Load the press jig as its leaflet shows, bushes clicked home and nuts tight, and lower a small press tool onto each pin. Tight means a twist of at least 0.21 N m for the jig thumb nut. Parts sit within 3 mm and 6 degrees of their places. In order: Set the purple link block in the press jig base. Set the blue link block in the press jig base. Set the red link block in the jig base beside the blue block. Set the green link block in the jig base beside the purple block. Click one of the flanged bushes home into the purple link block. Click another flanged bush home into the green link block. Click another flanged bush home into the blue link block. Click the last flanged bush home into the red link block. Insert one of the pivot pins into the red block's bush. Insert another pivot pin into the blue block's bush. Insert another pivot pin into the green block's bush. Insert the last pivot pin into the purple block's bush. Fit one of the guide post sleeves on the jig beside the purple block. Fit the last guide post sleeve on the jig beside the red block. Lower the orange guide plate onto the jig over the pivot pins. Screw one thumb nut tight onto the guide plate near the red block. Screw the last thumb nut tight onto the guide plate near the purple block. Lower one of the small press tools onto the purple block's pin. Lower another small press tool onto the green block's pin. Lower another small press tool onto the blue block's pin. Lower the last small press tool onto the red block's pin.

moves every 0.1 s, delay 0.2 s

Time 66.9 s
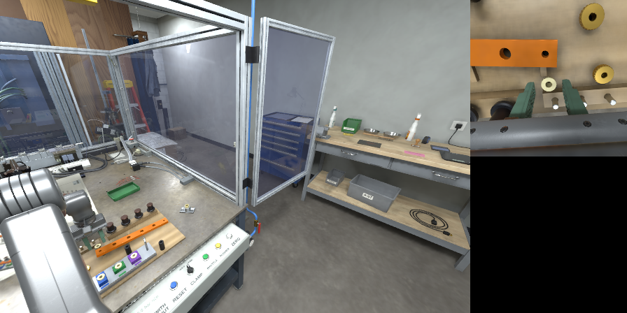C525 R351670384500600500433500425039e395558322

hold
R501499499501500500473
hold
hold
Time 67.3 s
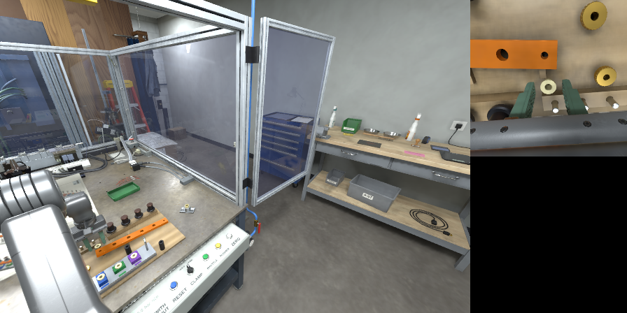C525 R351671384500600500433500425039e395558322

hold
hold
hold
hold
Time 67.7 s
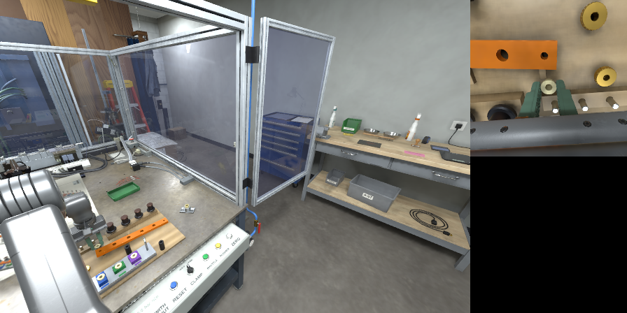C525 R351671383500600500433500425022e395558322

hold
R501493500
R501486498
R505477490
R510473479
R515476467
R519483457
